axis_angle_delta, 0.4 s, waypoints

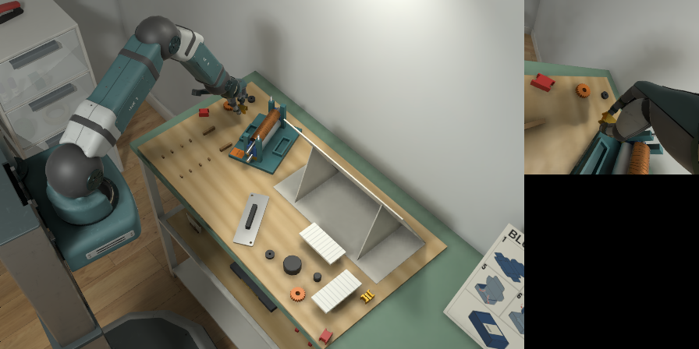R 626 298 87, 8 -11 -99, 80 60 0, 7, tips 15 31 124, 16 62 125, 6 45 63. Base. Camera -35 -896 1467, 32 53 -78, 84 -55 -2

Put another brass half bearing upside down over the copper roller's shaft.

position: 3.2 -2.7 9.3; rotation: -0.04 0.04 -1.00 3.4; gripper: 0.0; thumb: 0.1 1.4 -0.4; index: 0.3 -1.6 -0.6; middle: 0.0 0.0 0.0
base: 0.0 0.0 0.0
